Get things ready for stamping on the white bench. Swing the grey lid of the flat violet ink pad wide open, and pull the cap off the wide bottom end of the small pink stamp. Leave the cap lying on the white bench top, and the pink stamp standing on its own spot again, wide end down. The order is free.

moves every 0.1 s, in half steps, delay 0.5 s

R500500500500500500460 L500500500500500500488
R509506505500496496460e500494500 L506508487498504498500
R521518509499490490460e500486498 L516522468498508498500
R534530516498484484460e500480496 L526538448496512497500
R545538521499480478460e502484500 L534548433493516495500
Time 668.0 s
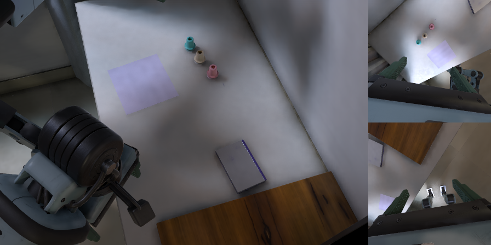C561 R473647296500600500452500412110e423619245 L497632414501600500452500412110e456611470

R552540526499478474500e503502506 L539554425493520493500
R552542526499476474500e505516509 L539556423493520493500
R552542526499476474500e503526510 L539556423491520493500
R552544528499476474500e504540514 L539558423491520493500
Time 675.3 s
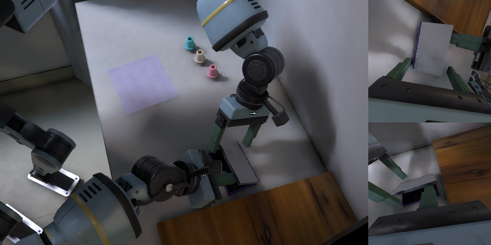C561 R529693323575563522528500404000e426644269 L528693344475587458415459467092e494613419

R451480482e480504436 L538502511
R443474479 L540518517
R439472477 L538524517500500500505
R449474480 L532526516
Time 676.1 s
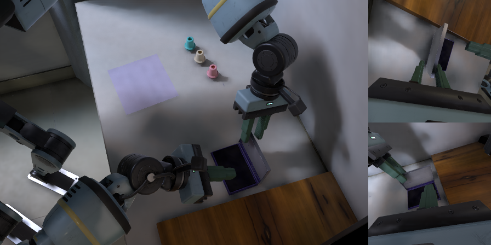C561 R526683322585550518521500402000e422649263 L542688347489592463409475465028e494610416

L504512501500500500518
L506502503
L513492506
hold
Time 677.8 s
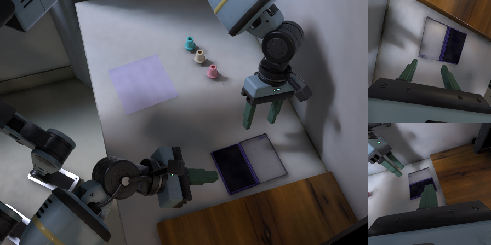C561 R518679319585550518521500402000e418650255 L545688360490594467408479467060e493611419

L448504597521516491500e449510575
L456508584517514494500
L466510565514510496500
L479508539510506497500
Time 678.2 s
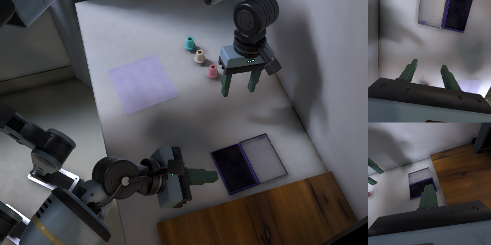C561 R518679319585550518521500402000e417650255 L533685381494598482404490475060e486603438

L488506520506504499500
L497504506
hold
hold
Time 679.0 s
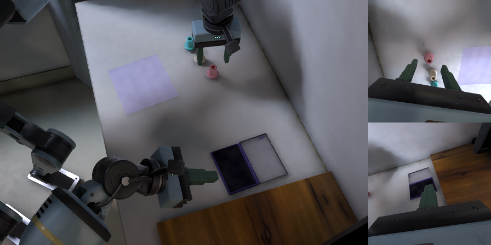C561 R518679319585550518521500402000e418650255 L521687404500600499401500487060e472605458

L502542500
L502538500
L500526500
L500514500
L500506502
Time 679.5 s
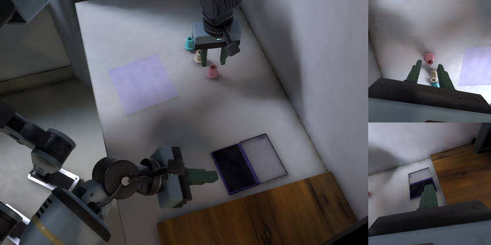C561 R518679319585550518521500402000e418650255 L521690404500600499401500487038e472605457

hold
L500500500
L500500500500500498479
hold
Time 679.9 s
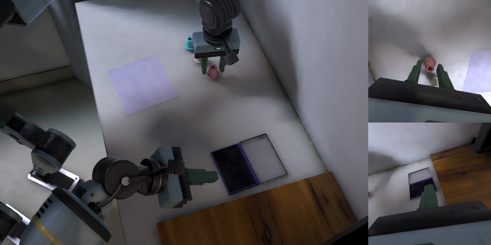C561 R518679319585550518521500402000e418650255 L521697404500600499401500487038e475606455

L500500500500500500500
hold
hold
L500500500500500500493
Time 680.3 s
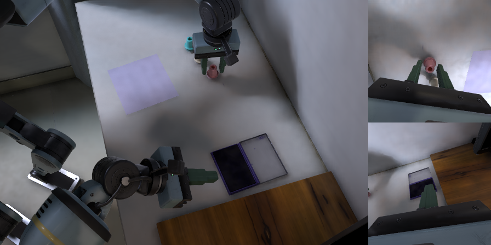C561 R518679319585550518521500402000e418650255 L521697404500600499401500487038e475606454

L500500500500500500504
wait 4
R493496509508496501540 L500488500
R484494520516494502540 L500474498498500500500
R474490533525490503540 L495466495488500503500
R467486544533486504540e484512488 L493462491477500507500
R465484547535486504534e482514488 L484458486469498508500
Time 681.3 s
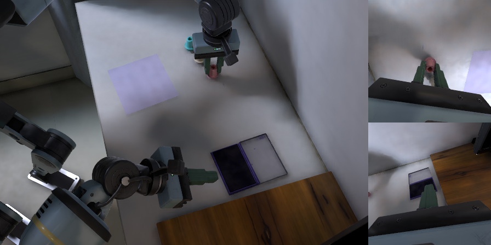C561 R518679319585550518521500402000e418650255 L522697404500600499401500487021e475606455

R465484547535486504500e483518492 L478456483465498508500
R463484547537486504500e481520494 L473458479463500511500
R465482547537486504500e481520496 L469460478463500511500
R465482547537486504500e484520500 L467460476463500511500
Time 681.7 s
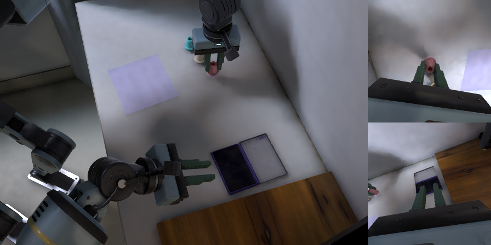C561 R516678322584549525524508403019e416652253 L521694404500600497401500487021e473606457

R465482547537486504500e486520502 L465462476463500511500
R465482547535486504500e486520504 L463464476463498509500
R467482546534486502500e489518507 L461466477463498509500
R465480547536486502500 L461468475463500511500
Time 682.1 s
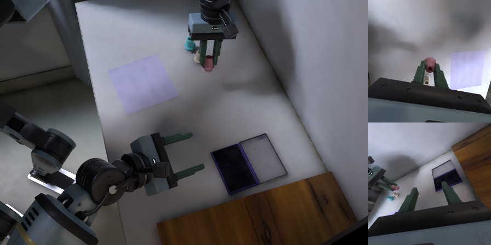C561 R508675333579542546533534412060e412655251 L518684401494596474401491488021e464609465

R465480547537486504500 L461468475463500511500
R467480546535486504500 L459468477463500511500
R469480546535486504500 L459468477463500511500
R469482546537486504500 L459470477463498509500e467518512
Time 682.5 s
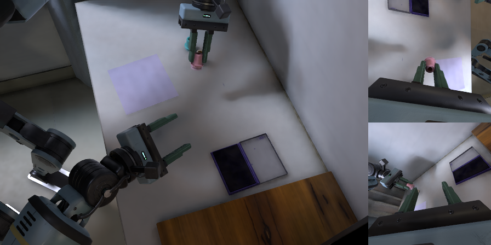C561 R499670344571527565541560431060e409660252 L509675395487583446402479492021e456614471

R469480546537486504500 L459470477463498509500
R471478546535486504500 L457470479463500511500
R475480545535486504500 L459470479463500511500
R481484543531488502500 L463474480467500508500
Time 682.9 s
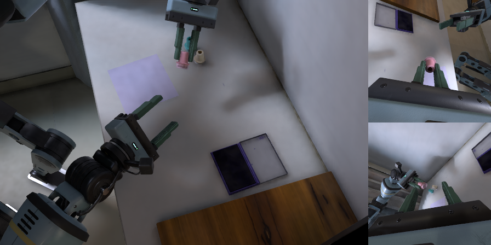C561 R492666354563509577545576454060e407663254 L500668390482564425404471499021e448619474

R486486536527490503500 L470478484473500507500e472538501
R493490525518494502500 L479486491482500504500e476538499
R498494516510496501500 L487492494488500503500e482530498
R499498508 L492496497e490520497
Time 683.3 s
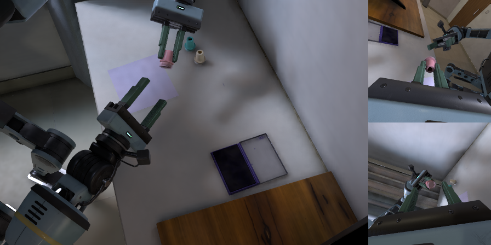C561 R486662363556491582546586478060e408665259 L492662385479542412406466506021e441623477

R500498502502498500500 L496500499498500500500e494514497
R500502500
R500500500
hold
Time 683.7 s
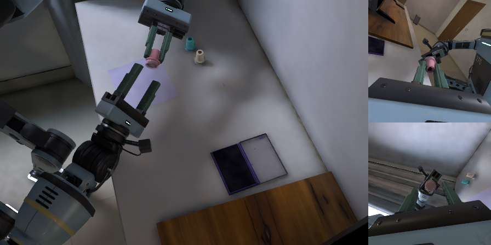C561 R483658372549473583545589502060e410666265 L484656381477519405408462514021e435630477

hold
R505496509500500500484
R509492521
R506492519
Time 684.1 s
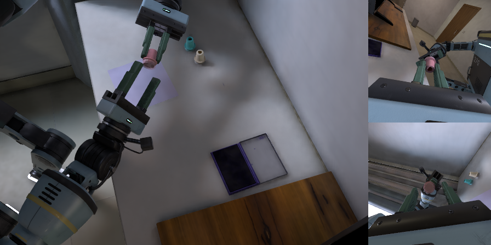C561 R483658373548471583545589505060e411665266 L483656381477516404409462515021e433634477

R503496512
hold
hold
R500500500500500500480
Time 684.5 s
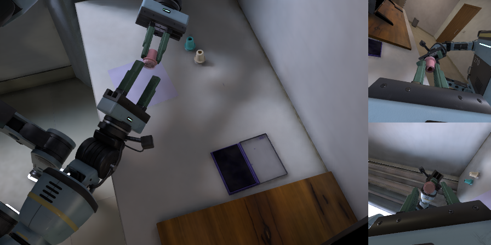C561 R483657375548471583545589505049e412665267 L483656381477516404409462515021e433634477

hold
hold
hold
hold
R500500500500500500492
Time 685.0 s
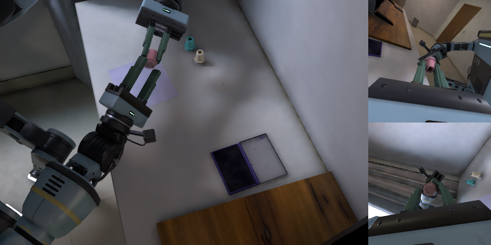C561 R484657377548471583545589505044e413664270 L483656381477516404409462515021e433634477

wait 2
R497502492
R496502482
R495504474
R495506472
R494504483
R497500494
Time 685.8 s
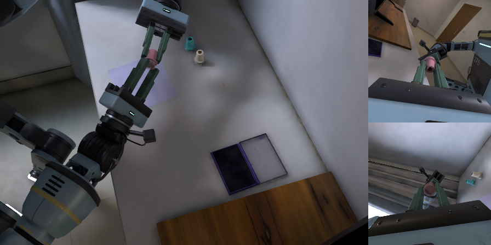C561 R484657377548471583545589505029e413664270 L483656381477516404409462515021e433634477

hold
hold
R501508492490502503500 L511506505508500499500e508502497
R502516484479502507500 L521512509518500496500e512502497
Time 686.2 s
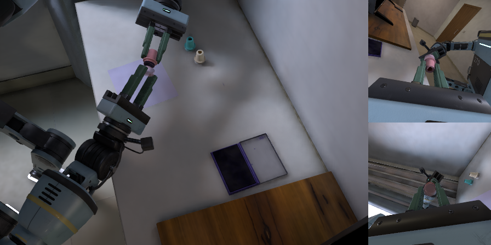C561 R483658372548471583545589505029e411664265 L483656381477516404409462515021e433634477

R503520477471502510500 L528516513523500493500
R503522475467502510500 L530522516527500493500
R501526474465502512500 L532524518529502492500
R501528472465502512500 L534524518529502492500
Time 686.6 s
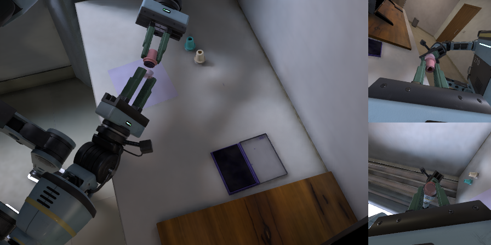C561 R482658371548472583545589504029e411664264 L483656381477517404409462515021e433634477

R501526472465502510500 L534524518529500492500
R501528472465504510500 L532524518529500492500
R501528474465504512500 L532524518529500492500
R503528471465502512500 L532524518529500492500
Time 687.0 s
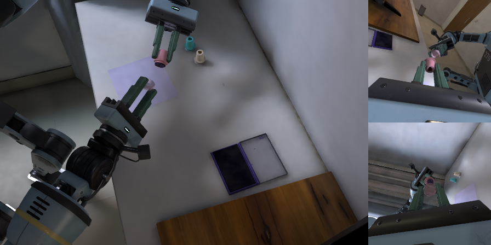C561 R483662366551495586538591483029e410662258 L490660384478535409407464508021e437631476

R501528472465502512500e524448483 L532524518527500493500
R500528470465502512500 L530526518527500493500
R501528472465502510500 L530526518529500492500
R499528472465502510500 L530526518529500492500
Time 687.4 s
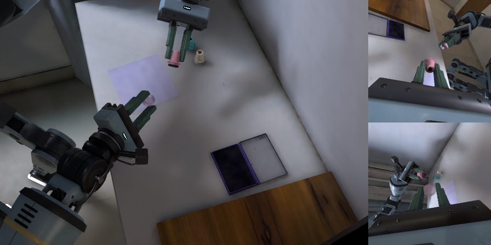C561 R483669360552522582530586459029e411657252 L497665388480556419405469502021e444625475

R499528472463502513500 L530526518529500492500
R500530470463502513500 L530528518529500492500
R501530472465504512500 L531528520529502492500
R499530472465504510500 L529528519529502492500
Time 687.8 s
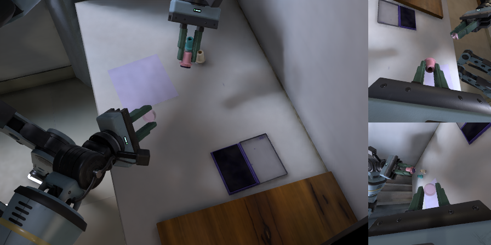C561 R483674353551547573521575437029e415647248 L504671392484572433403474496021e450619473

R499530472465502510500e525460523 L527528519529500492500
R499530474465502512500 L527530519529500492500
R499530474465502512500 L524532517527500493500
R499532476465504512500 L524532515527500493500
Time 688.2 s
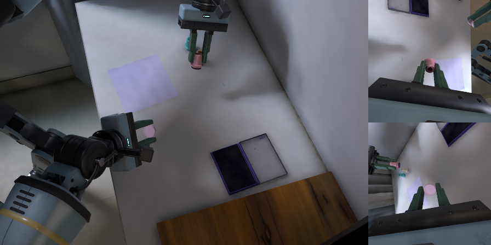C561 R483680348547566559515559421029e420638249 L510676396487584448402480491021e457614470

R497532478465504510500 L520534516529500492500
R498532480465502510500 L516534514529502492500
R498528484467502510500 L512534513527502493500e531492472
R497524490473502509500e518486550 L509530509521500493500e525496473
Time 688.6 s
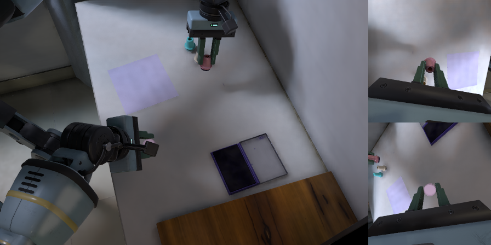C561 R483687342542582538509538408029e425630254 L516683400492594468401488489021e464608465

R497526494483502506500 L502528504514500496500
R500524498 L500524500
R500522500 L498520500
R500516500 L500512500
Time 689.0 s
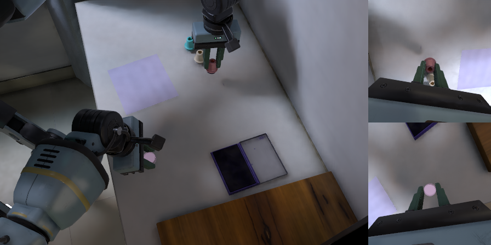C561 R482694337534593511505510401029e430626262 L521691403498600491401497488021e472603458

R500508500 L500506500
hold
hold
R500504500
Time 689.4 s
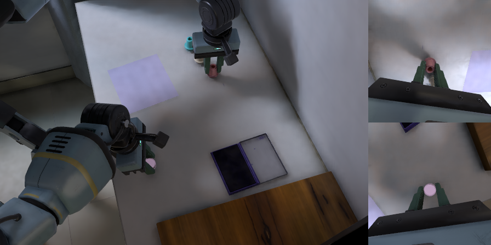C561 R482700336530595501503500400029e432626269 L521697404500600500401500487021e476603453

R500506500
hold
R500504500500500500518 L500502502500500500521
hold
hold
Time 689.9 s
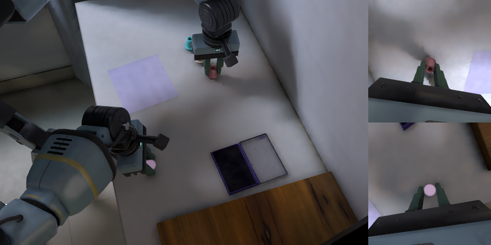C561 R482701336531595501503500400029e432627270 L521698404500600500401500487021e476603452

hold
R500500502 L500498498
R498486502 L500486500
R498468500 L500472500
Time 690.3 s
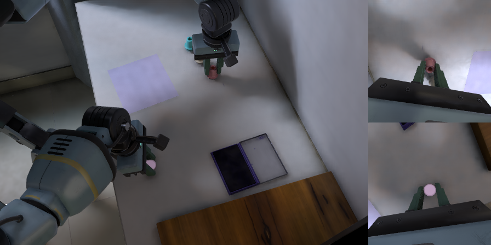C561 R482702336531595501503500400032e432627270 L521698404500600500401500487028e476603452

R494446497 L496450502
R486432498e502456482 L490432503
R477426497 L487426506
R475428495 L483430508
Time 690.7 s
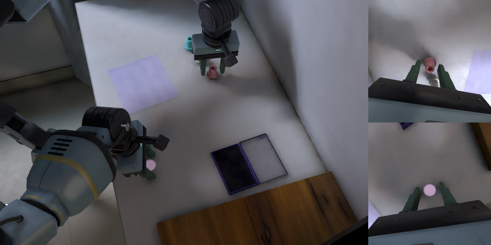C561 R482702336531595501503500400047e432628270 L521698404500600500401500487042e476603452

R473440493 L481440510
R475452495 L481452510
R486474498 L489474505
R496492500 L496492502
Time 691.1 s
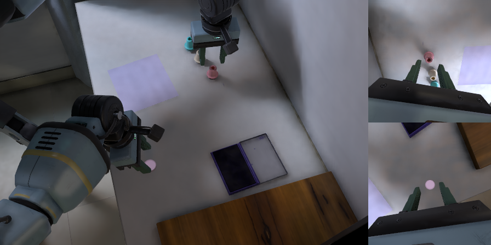C561 R480689335531595501504500400047e432621267 L520686405501600500401500487042e472602457

R502500500
L500500500
hold
hold
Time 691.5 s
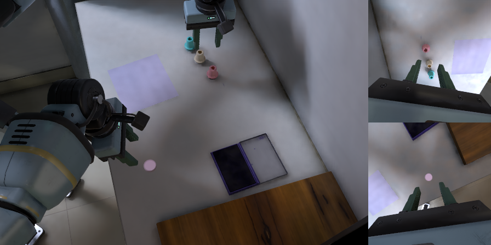C561 R474677334531595501504500400047e431614262 L516673407501600499401501487042e466604463

hold
hold
hold
hold
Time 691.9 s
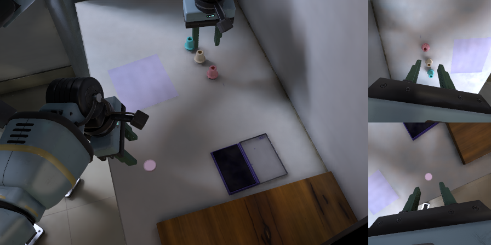C561 R474676334531595501503500400047e431614262 L516673407500600500401500487042e465604464

hold
hold
hold
hold
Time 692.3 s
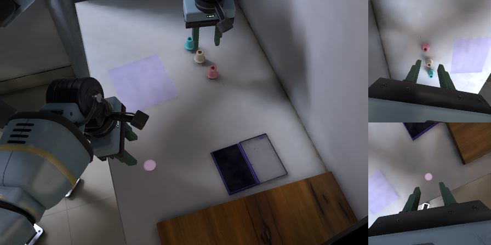C561 R474677334531595501503500400047e431614262 L516673407500600500401500487042e465604464

hold
hold
hold
hold
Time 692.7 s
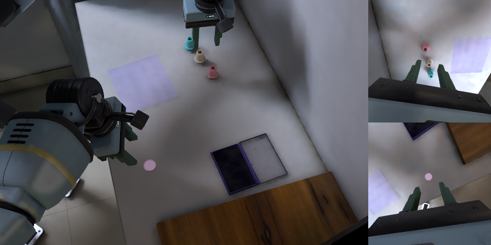C561 R474677334531595501503500400047e431614262 L516673407500600500401500487042e465604464

done
